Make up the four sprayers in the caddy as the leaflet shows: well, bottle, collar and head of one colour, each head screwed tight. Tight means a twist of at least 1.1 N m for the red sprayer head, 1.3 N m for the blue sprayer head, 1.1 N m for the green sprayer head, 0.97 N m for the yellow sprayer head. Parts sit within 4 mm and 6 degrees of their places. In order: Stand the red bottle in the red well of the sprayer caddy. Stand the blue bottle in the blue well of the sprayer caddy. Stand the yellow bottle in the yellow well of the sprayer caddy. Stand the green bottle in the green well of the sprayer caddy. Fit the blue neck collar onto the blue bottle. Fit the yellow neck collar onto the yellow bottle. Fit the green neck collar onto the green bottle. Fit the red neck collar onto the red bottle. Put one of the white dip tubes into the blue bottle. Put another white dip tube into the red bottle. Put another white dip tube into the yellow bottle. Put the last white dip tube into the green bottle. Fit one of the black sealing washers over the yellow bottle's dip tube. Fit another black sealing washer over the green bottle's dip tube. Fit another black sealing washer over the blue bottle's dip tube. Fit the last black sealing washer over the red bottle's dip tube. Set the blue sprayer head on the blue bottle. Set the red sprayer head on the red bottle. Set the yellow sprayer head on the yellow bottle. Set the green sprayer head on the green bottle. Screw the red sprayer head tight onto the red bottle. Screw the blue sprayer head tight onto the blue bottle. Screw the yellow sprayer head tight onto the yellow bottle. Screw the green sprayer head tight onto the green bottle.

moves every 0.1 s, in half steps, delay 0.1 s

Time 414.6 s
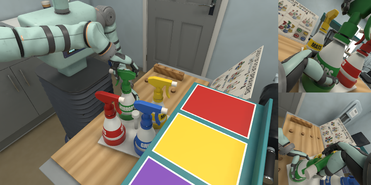C541 R487593385498600500600502508047t509511604i520568605m507573605e409537334 L486633383463524410408501538067t518499604i523420605m506418606e463644499

R506496501499608498500t505502500
R504496499497602499500t507501501m497496500
R503496498494566499500t508500501
R503496498494528499500t510502502
Ri500501500
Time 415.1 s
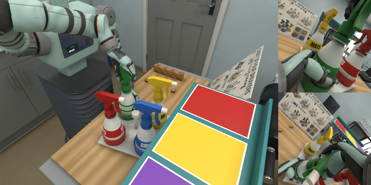C541 R488592386500600501579500438051t502508603i520569605m511574606e422523347 L486633382461524411409501540065t518499604i523421605m507420606e465644499

R501496497
R502496499497510502500t511507501i500499500m494494499
R502496499497522502500t511511501i500498500m494493499
R502496499497534502500t511513501i500496500m494491499
R502496499496528501500t511509501i500498500m494492499
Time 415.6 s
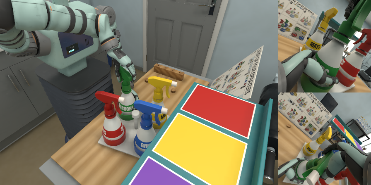C541 R488592385500600501574501433049t501510603i520567605m511574606e423522349 L486633382460524411409501541064t518498604i523421605m507421606e466644500

Rt512506501i499500500m494493499
Rt512504501i500502500m494494499
Rt512503502
R502496499497506502500t510503502i500502500m495494500
R502494499498478501500t509501502i500503500m495496500 L503502508
R500490500498448501500t509499502i500505500m495498500 L503494508t498474499i497513501m499511499
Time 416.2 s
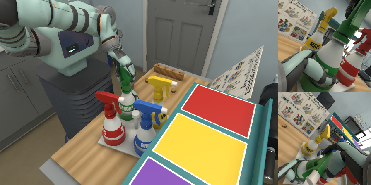C541 R488592385501600501572500430049t501509603i520567605m512574606e424520351 L486633382460524412409500541064t518498604i523421605m507421606e467643500

R497488499498436501500t508496501i500506500m496500499 L502494506t499491501i499504501m500504500
R496486501498430501500t506503500i500497500m497499499 L501496509t501500500i501500500m501500500
R497486502498420501500t504509500i500489500 L504494517t502501500i501499500m501499500
R499486498499420498500t502512500m499500500 L507494522t501501500i501499500m500498500
R501490497501450497500t501505500i500500499m499497500 L507496517t500501500i500498500m499499500
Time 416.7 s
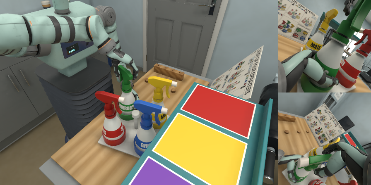C541 R488590385499600500599501487047t512511604i520567606m506573605e412532337 L486632383463525411408500539069t518501604i523419605m507419606e464644500

R500494500502490499500t502518496i499494498m500486498 Lt499505500i500495500m499497500
R499496506501538502500t503528491i499488497m499479496 Lt496510498i498491499m499493499
R500498507499576503500t503530489i499484497m500480495e540448538 Lt494511498i498494500m498492499
R502498506498592501500t499490502i501501501m500503501 Lt495506499i498497500m499496499
R501496504497596499500t498495502i500500501m500501501 Lt497501500
